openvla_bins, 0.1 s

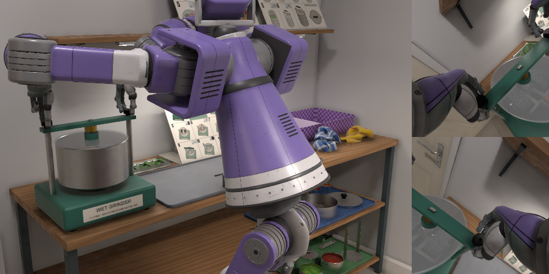R -258 -90 1507, 0 97 26, -67 -19 72, 35, tips 14 21 124, 23 71 125, 6 71 125, -10 43 56. L -465 -46 1344, 1 97 25, 43 22 -88, 37, tips 15 -21 124, 24 -73 125, 6 -73 125, -10 -41 62. Base. Camera 610, 0 -97 -26

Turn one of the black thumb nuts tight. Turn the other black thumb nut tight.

128 128 128 128 94 119 97 128 128 128 128 128 128 128 128 128 128 128 129 128 128 128 128 94 119 99 128 128 128 128 128 128 128 128 128 128 128 128 128 128 128
